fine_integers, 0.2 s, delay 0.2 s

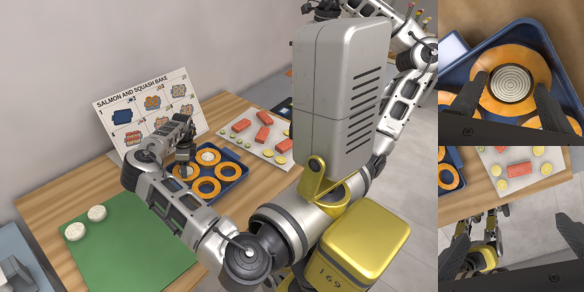R 325 -325 424, 0 0 -100, 0 -100 0, 110. L 516 50 37, 0 0 -100, 77 -64 0, 62. Base. Camera -89 412 755, 57 -50 -65, -64 -77 3
32463,-32535,42374,-31416,-8,-6,11000,51574,5044,3707,-28430,-13318,19,6172,0,0,0

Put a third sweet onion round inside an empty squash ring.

32475,-32546,42358,-31416,-8,-5,11000,51598,5464,5151,-28460,-13254,23,6174,-5,1,0
